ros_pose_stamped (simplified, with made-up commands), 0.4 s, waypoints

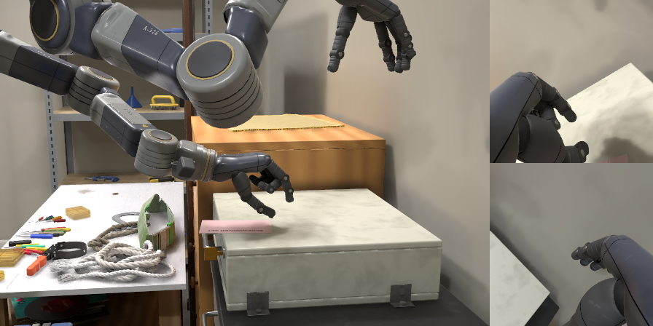R 398 -550 1226, 0 0 -100, 87 -50 0, 96, tips 15 -12 123, 21 106 124, 4 106 125, -13 107 122, -28 104 102. L 350 -415 979, 41 -45 -79, -61 51 -60, 15, tips 15 -26 124, 15 -67 125, 6 -44 75, -10 -40 66, -21 -39 60. Camera -420 -944 1236, 77 61 -19, 62 -79 0
right_pose: {position: {x: 0.3982, y: -0.5496, z: 1.2263}, orientation: {x: 0.866, y: 0.500, z: 0.000, w: 0.001}}
right_gripper: {position: 0.0960}
right_thumb: {thumb_x: 0.0149, thumb_y: -0.0120, thumb_z: 0.1231}
right_index: {index_x: 0.0211, index_y: 0.1056, index_z: 0.1242}
right_middle: {middle_x: 0.0040, middle_y: 0.1063, middle_z: 0.1253}
right_ring: {ring_x: -0.0125, ring_y: 0.1067, ring_z: 0.1216}
right_little: {little_x: -0.0281, little_y: 0.1044, little_z: 0.1022}
left_pose: {position: {x: 0.3503, y: -0.4155, z: 0.9793}, orientation: {x: -0.391, y: 0.863, z: -0.305, w: 0.100}}
left_gripper: {position: 0.0148}
left_thumb: {thumb_x: 0.0147, thumb_y: -0.0255, thumb_z: 0.1241}
left_index: {index_x: 0.0150, index_y: -0.0671, index_z: 0.1248}
left_middle: {middle_x: 0.0064, middle_y: -0.0437, middle_z: 0.0747}
left_ring: {ring_x: -0.0096, ring_y: -0.0400, ring_z: 0.0658}
left_little: {little_x: -0.0215, little_y: -0.0394, little_z: 0.0598}

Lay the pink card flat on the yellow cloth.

right_pose: {position: {x: 0.3988, y: -0.5485, z: 1.2265}, orientation: {x: 0.866, y: 0.500, z: 0.000, w: 0.001}}
left_pose: {position: {x: 0.2740, y: -0.3173, z: 0.9814}, orientation: {x: -0.180, y: 0.900, z: -0.392, w: 0.069}}
left_gripper: {position: 0.0149}
left_thumb: {thumb_x: 0.0148, thumb_y: -0.0259, thumb_z: 0.1241}
left_index: {index_x: 0.0148, index_y: -0.0674, index_z: 0.1248}
left_middle: {middle_x: 0.0062, middle_y: -0.0435, middle_z: 0.0738}
left_ring: {ring_x: -0.0096, ring_y: -0.0400, ring_z: 0.0657}
left_little: {little_x: -0.0213, little_y: -0.0395, little_z: 0.0599}
